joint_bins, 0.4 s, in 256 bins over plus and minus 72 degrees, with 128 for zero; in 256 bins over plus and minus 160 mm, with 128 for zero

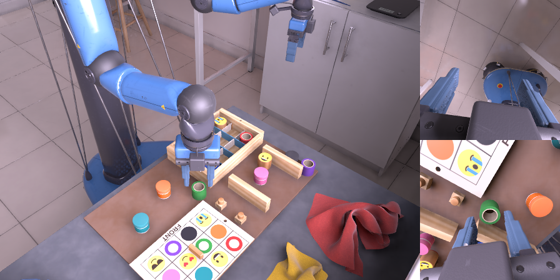R joints 17 3 103 0 -107 48, 434 -324 828, -1 0 -100, -91 -42 1, 44. L joints 12 10 100 0 -110 -12, 481 300 855, 0 0 -100, 0 -100 0, 94. Torso joints 693. Base. Camera 702 -821 1490, -31 65 -69, 90 43 0

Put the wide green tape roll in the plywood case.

128 127 123 128 134 128 120 128 128 128 128 128 128 255 128 128 128 128
